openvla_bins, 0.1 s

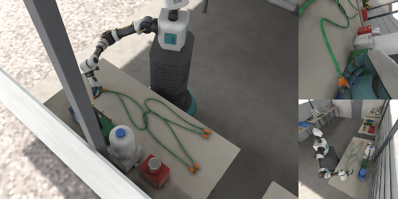R -382 -28 1908, -17 92 34, 84 32 -43, 10, tips 16 33 124, 24 60 125, 6 58 125, -10 43 56, -22 42 51. Base. Camera 1608, -2 -58 -81

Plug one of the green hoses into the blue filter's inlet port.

126 134 128 127 125 126 0 128 126 129 129 129 129 128 129 129 128 128 128 128 128 128 128 128 128
